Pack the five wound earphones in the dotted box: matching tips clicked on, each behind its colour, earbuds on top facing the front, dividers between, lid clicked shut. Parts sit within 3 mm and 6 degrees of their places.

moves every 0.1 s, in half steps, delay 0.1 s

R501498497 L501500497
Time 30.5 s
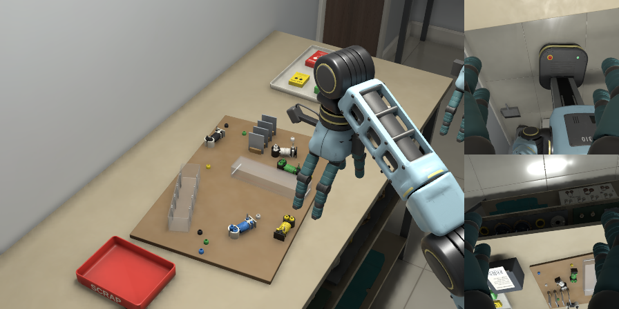C537 R625693534500600500435500424112t519434631i519566631m481566631r481434631e695665522 L541675458500600500565500576112t519566631i519434631m481434631r481566631e579658403

R501496497 L501498497
R501490497e498492501 L501492497e499494503
R501482497e498482501 L501482497e499484503
R501472497e498470501 L501470497e498470501
R501460497e498460501 L501460497e498460501
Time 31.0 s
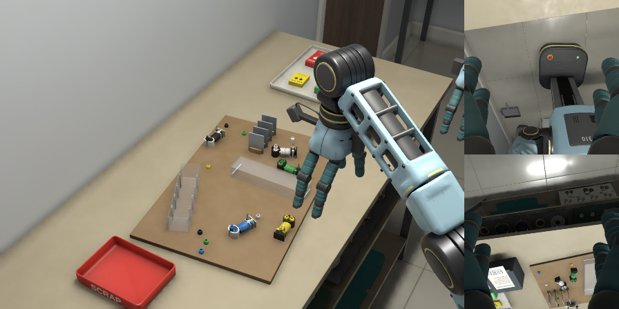C537 R625692534500600500435500424112t519434631i519566631m481566631r481434631e695665522 L541674458500600500565500576112t519566631i519434631m481434631r481566631e579657403

R501450497e498450501 L501450497e499452503
R501440497e496444499 L501440497e498448507
R501430497e493440498 L501430497e504444511
R501430497e494438500 L501430497e503442509
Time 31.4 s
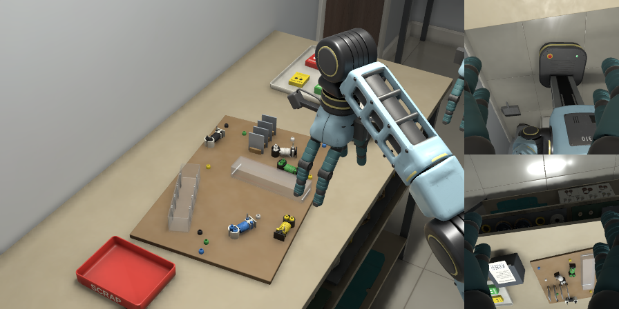C537 R625685534500600500435500424112t519434631i519566631m481566631r481434631e695657522 L541666458500600500565500576112t519566631i519434631m481434631r481566631e579650404

R501432497e496438499 L501432497e503440508
R501434497e496438499 L501434497e501440504
R501436497e497438499 L501436497e499440503
R501434497e496438499 L501434497e499440503
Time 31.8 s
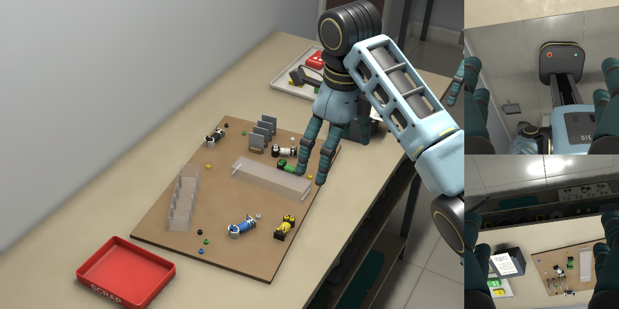C537 R625674534500600500435500424112t519434631i519566631m481566631r481434631e695648522 L541656458500600500565500576112t519566631i519434631m481434631r481566631e579640404

R501436497e497438499 L501436497e499440503
R501436497e497438499 L501436497e499440503
R499436498e497438499 L501436497e499440503
R499436498e496438499 L501436497e499440503
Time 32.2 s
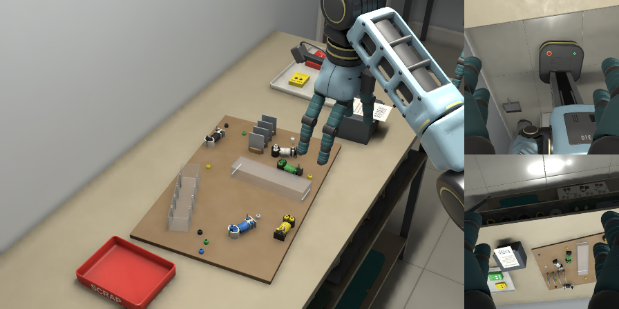C537 R625664534500600500435500424112t519434631i519566631m481566631r481434631e695638522 L541645458500600500565500576112t519566631i519434631m481434631r481566631e579630404

R501436497e496438499 L501436497e499440503
R501436497e497438499 L501436497e499440503
R501436497e497438499 L501436497e499440503
R501436497e497438499 L501436497e499440503
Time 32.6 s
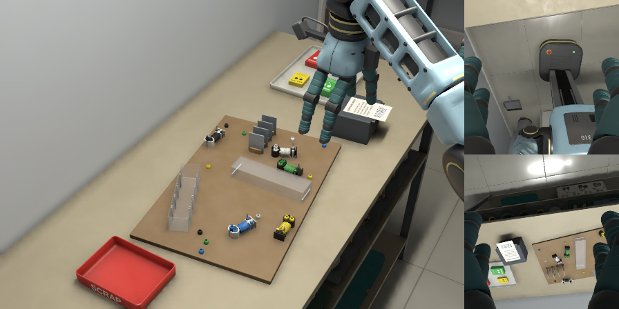C537 R625654534500600500435500424112t519434631i519566631m481566631r481434631e695628521 L541636458500600500565500576112t519566631i519434631m481434631r481566631e579620404

R501436497e498438501 L501436497e499440503
R501438497e498438501 L501438497e499440503
R501436497e498438501 L501436497e499440503
R501436497e497438499 L501436497e499440503
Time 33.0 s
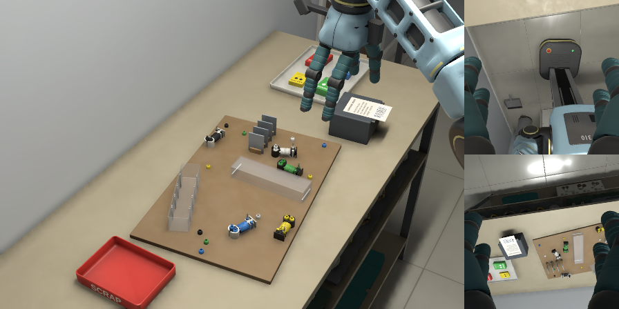C537 R625644534500600500435500424112t519434631i519566631m481566631r481434631e695618522 L541626458500600500565500576112t519566631i519434631m481434631r481566631e579610404

R501434497e497438499 L501436497e499440503
R501434497e497438499 L501434496e499440503
R501436497e497438499 L501436496e499440503
R501436497e498438501 L501436496e499440503
